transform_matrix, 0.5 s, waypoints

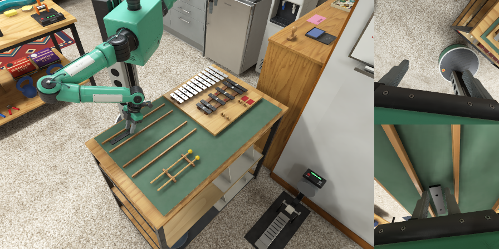R 221 -520 34, -18 -33 -93, 88 -47 0, 31. L 402 397 311, 0 0 -100, 0 -100 0, 110. Base. Camera 788 -1220 1054, -22 62 -76, 94 33 0
right matrix: 0.433 0.883 -0.178 0.221 0.818 -0.468 -0.334 -0.520 -0.379 -0.001 -0.926 0.034; gripper: 0.031
left matrix: 1.000 0.001 -0.004 0.402 0.001 -1.000 -0.001 0.397 -0.004 0.001 -1.000 0.311; gripper: 0.110
base: 0.000 0.000 0.000

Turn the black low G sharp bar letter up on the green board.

right matrix: 0.434 0.883 -0.178 0.220 0.818 -0.468 -0.334 -0.520 -0.378 0.000 -0.926 0.025
left matrix: 1.000 0.001 -0.003 0.402 0.001 -1.000 -0.001 0.397 -0.003 0.001 -1.000 0.311
